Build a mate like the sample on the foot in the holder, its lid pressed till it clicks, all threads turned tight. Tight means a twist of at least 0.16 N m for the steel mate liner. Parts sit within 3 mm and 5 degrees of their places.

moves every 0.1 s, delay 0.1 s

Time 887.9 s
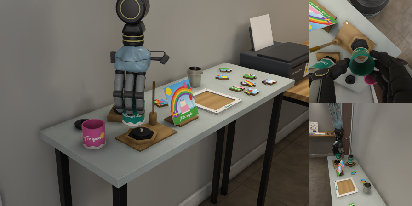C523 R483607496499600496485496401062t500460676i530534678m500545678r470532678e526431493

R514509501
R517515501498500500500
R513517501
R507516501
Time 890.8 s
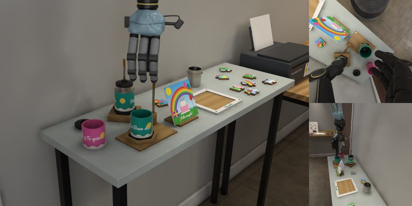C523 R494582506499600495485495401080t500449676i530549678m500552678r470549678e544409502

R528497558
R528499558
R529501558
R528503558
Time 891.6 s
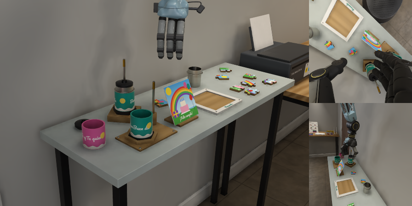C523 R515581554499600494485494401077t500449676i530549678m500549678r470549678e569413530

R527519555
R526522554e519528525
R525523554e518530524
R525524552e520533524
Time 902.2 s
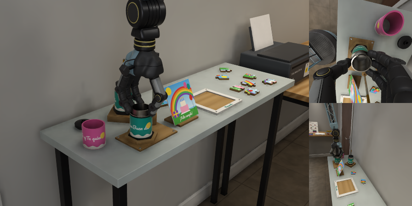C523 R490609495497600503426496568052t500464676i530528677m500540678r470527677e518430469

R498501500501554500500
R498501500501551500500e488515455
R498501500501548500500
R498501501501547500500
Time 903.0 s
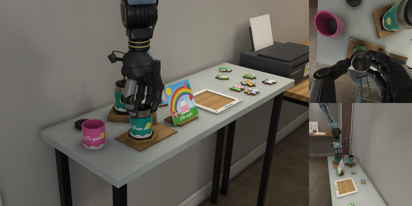C523 R489610495503600503557496582052t500464676i530528677m500539678r470527677e511441439

R498501502500544500500e496521476
R498501502500544500500
R498501501500545500500
R499501502500545500500e498513492
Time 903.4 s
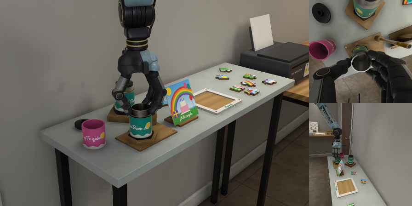C523 R489610495505600501595495532052t500464676i530528677m500539678r470528677e510448429

R499501502500545500500t500510499m500489498
R499501501500541500500t500504499i500498499m500495499r500498499
R499501501500534500500t500499500i500501500m500500501r500501500
R500501501500524500500m500501500
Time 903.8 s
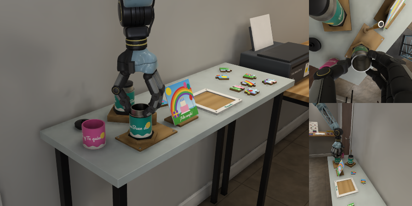C523 R488610496505600498595495471053t500464676i530528677m500540678r470528677e509452426

R500501501500516500500t500499500i500501500r500501500e500502497
R500501500500508500500t500499500i500501500m500500499r500501500
Rt500497500i500503500m500501500r500502500
Rt500493500i500508500m500505500r500507500
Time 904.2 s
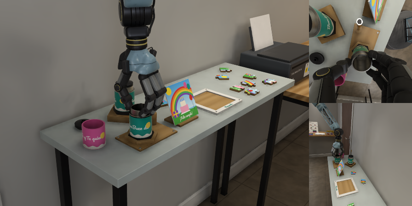C523 R488610496504600497585495447057t500462676i530530677m500543678r470529677e509453425

Rt500490500i500514500m500509500r500514500
Rt500492500m500509499r500513500
Rm500504500
Rt500498500i500504500m500499500
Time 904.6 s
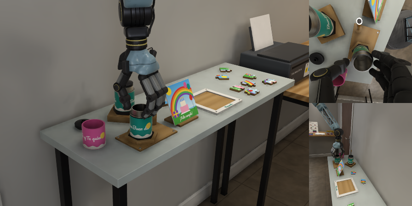C523 R488610496504600497585495447072t500455676i530541678m500550678r470541677e509453426

Rm500497500
Rm500496500r500501501
hold
Rm500497500
R501500500500495501500m500497500
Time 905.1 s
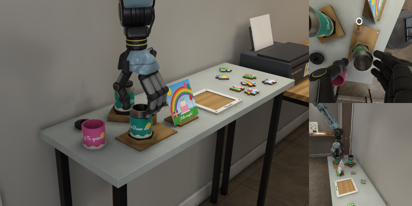C523 R488610496504600497585495447072t500453676i530545677m500548678r470545678e509453426

R504500499500483501500
R505500498500470501500e502486509
R504500499500460501500e503475531
R501500499500455500500e505470537
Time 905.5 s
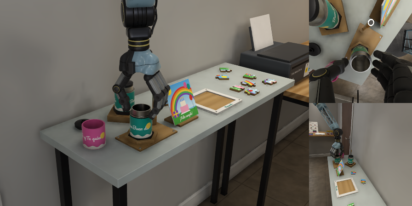C523 R490610496504600499597496474069t500453676i530545677m500546678r470545678e509451428

R499499501500453500500
R499500499500453500500
R500499499500453500500
R500500499500452500500
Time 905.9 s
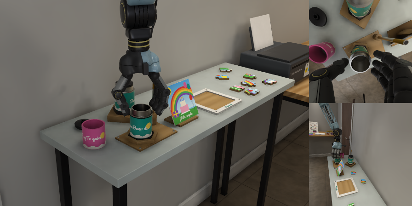C523 R490610496504600501595496532069t500453676i530545677m500546678r470545678e511442440

R501500501500451500500e505487523
R501500500500451500500
R501499499500450501500
R501500500499449500500
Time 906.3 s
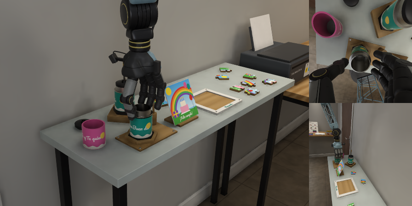C523 R490610495502600504545496589069t500453676i530545677m500546678r470545678e512436449

R501500501499446500500
R500500500499443500500
R501500500500441500500
R501499501500440500500
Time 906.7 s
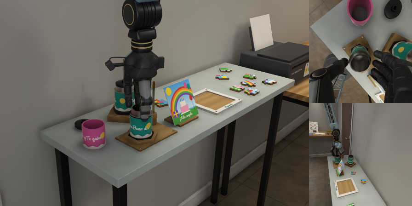C523 R490610495499600504469496595069t500453676i530545677m500546678r470545678e516432464

R501499500499439500500
R500500501499439500500
R501500501499439500500
R500500501499439500500
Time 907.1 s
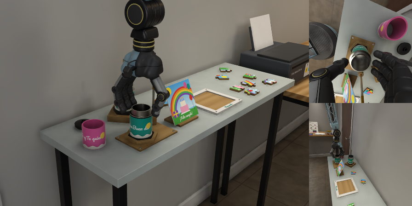C523 R490610496497600502412496547069t500453676i530545677m500546678r470545678e520430477

R500500501499439500500
R500500501500439500500
R500500501500439500500
R500500500499439500500
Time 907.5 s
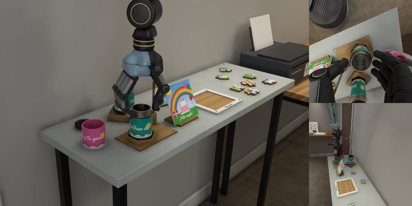C523 R490610496497600499412497452069t500453676i530545677m500546678r470545678e524430488

R500500501499440500500e512505526
R500500502499442500500t500502500i500498501m500498500r500498500
R499500500500451500500t500506500i500495501m500494500r500494500
R499500500500462500500t500509500i500491500m500491500r500491500
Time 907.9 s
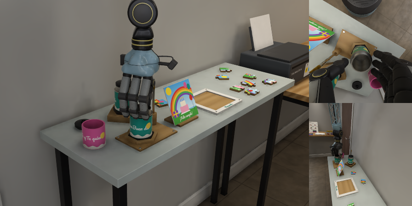C523 R490610496499600496468496405069t500453676i530545678m500545678r470545678e529432498

R500500500500476501500t500511500i500489500m500489500r500489500
R501500501500489500500t500512500i500489500m500501500r500489500
R501501500500504500500t500499500i500489500m500501500r500488500
R500502499500519500500i500489500r500493500
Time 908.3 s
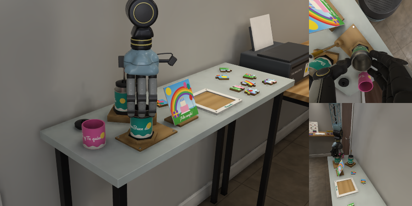C523 R489610496500600497506497400056t500463676i530532678m500542679r470532678e531433503

R501502499500537500500t500504499i500500499m500493499r500500499
R501502500500552500500t500508498i500503499m500495499
R500501500500559500500t500509499i500505500m500495499r500501499
R500501499500560500500t500507499i500502500
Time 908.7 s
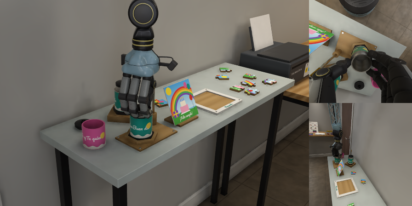C523 R490610496498600497453496412056t500462675i530530677m500541678r470529678e528432498

R499501499500560500500i500499500
R499501499500560500500
R499501499501560500500
R499502499501560500500
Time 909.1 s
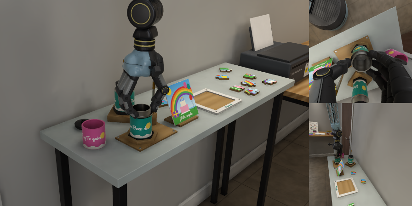C523 R490610496497600498406496466055t500463676i530530678m500541678r470529677e524430489

R498501499501559500500
R498501500500559500500
R498502500501560501500
R498502500501560501500
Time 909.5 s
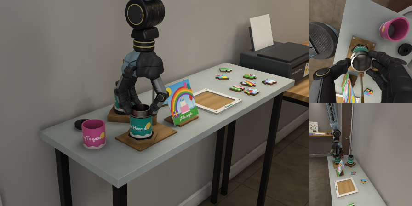C523 R490610495498600501411497546055t500463676i530530678m500541678r470529677e520430478

R498501501501560500500
R498502502501560500500
R498502502501559500500e487510460
R498501502501557500500
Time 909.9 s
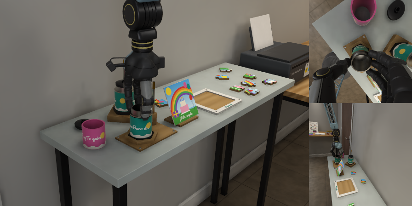C523 R490610495500600503484497599055t500462676i530530677m500540678r470529677e516432466

R498502502501555500500
R499502502501553500500
R499501502501552500500
R500502502501551499500
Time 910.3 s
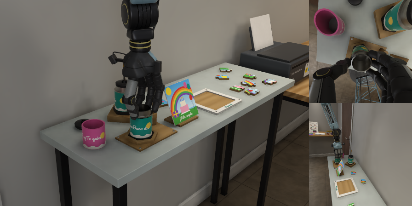C523 R490610495502600502556497583055t500462676i530530677m500540678r470529677e513436451

R500502502501550499500
R500501502501549499500
R501502502501548499500e495518470
R501502502501548500500e495520472
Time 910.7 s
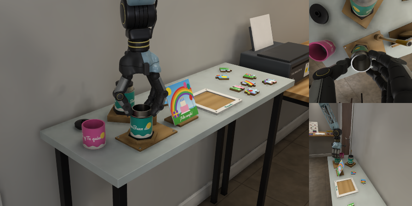C523 R489610495504600500596497528055t500462676i530530677m500540678r470529677e511442441

R501502501501547500500t500506499m500497500
R501501502501543499500t500503500m500499500
R501501501500536499500t500499500m500501500
R501502501500524499500i500501500r500501500
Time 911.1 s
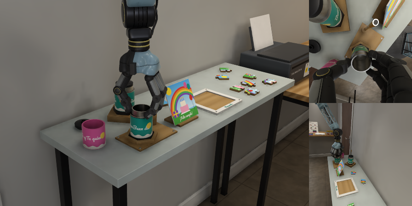C523 R489610496503600499596497473055t500462676i530530678m500541678r470529677e510447433

R501502500t500499500m500501500
Rt500499500i500502500m500501500r500502500
Rt500498500i500503500m500502500r500503500
Rt500494500i500507500m500506500r500507500
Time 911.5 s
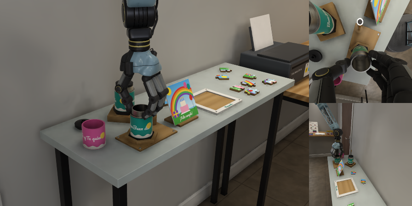C523 R490611496503600498589496454058t500460676i530531678m500542678r470530678e509448432

Rt500490500i500513500m500508500r500513500
R500500500500502500500t500490500r500512500
R500500500500505500500t500494500m500503500
R500499500500507500500t500499500m500499500
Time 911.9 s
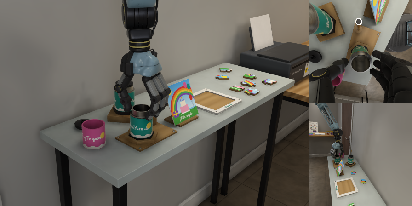C523 R490611496503600498588496452075t500451676i530543678m500549678r470542678e509448432

R499500500500505500500t500502500
Rm500497500
R500500500t500502500m500497500
hold
R500499500500496500500e500501498
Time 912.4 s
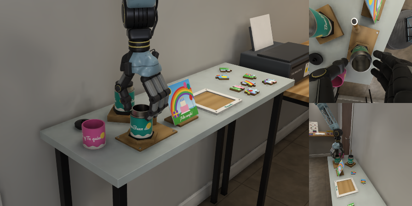C523 R490611496503600498585496447072t500452676i530544678m500547678r470544678e509449432

R501499500500484500500m500499500e500500500
R501499500500471500500e502490510
R501499500500460500500e504481524
R500499500500454500500
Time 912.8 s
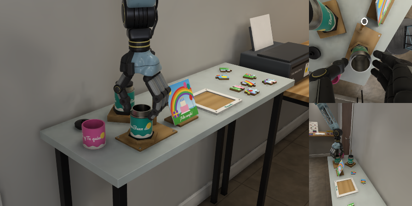C523 R490611496504600499594496466070t500452676i530544678m500546678r470544678e510447433

R500499500500451500500
R500500499500451500500
R500500499500451500500
R501500501500450500500
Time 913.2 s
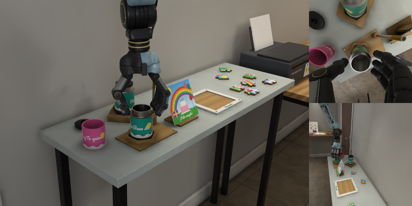C523 R490610495504600501595496532070t500452676i530544678m500545678r470544678e511441442

R501500501499449500500
R501500499499448500500
R501500499500448500500
R501500500500446500500
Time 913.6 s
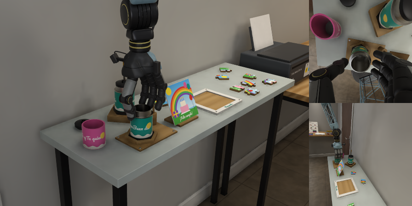C523 R490611496502600503549496587070t500452676i530544678m500545678r470544678e513436453

R500499500499443500500
R501500500499440500500
R501500501499439501500
R500499501499439501500
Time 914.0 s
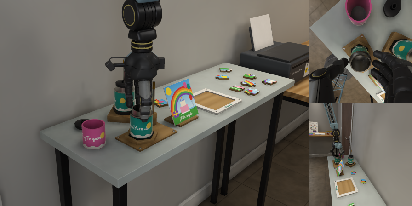C523 R490611496500600504471496596070t500452676i530544678m500545678r470544678e517432467

R500499501500439500500
R500500501500439500500
R500501500500439500500
R500500501499439500500
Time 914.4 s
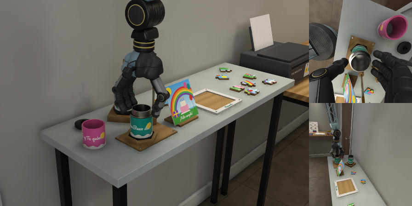C523 R490610496497600502413496548070t500452676i530544678m500545678r470544678e521430479

R501500501499439500500
R500500501499440500500
R500500501500440500500
R500500501500439500500
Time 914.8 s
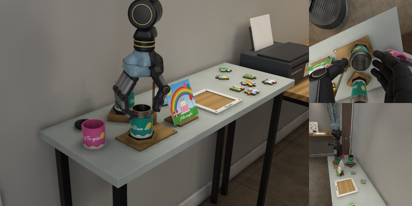C523 R490610496496600499407496464070t500452676i530544678m500545678r470544678e525431491

R500500500500439500500e512504525
R499500501499445500500t500503500i500497500m500497500r500497500
R499499501499455500500t500507500i500493500m500493500r500493500
R500500501500468500500t500510500i500490500m500490500r500490500
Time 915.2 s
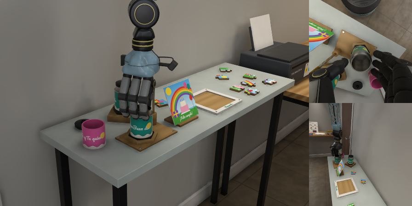C523 R490610496499600496475496403069t500453676i530544678m500545678r470544678e530433501

R500500499500480500500t500512500i500489500m500489500r500489500
R500501499500495500500t500512500i500489500m500501500r500489500
R501502500500510500500t500499500i500489501r500489501
R501502500500528500500t500503499i500501500m500496499r500501500
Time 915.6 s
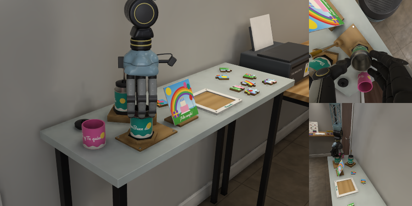C523 R489610496500600496507496400055t500462676i530532678m500540679r470532678e532434506

R501502498500546500500t500504499i500502500m500491499r500503500
R501502499500558500500t500507498i500502499m500491499r500502499
R501502499500563500500t500507499i500499500m500493500
R500502500500564500500
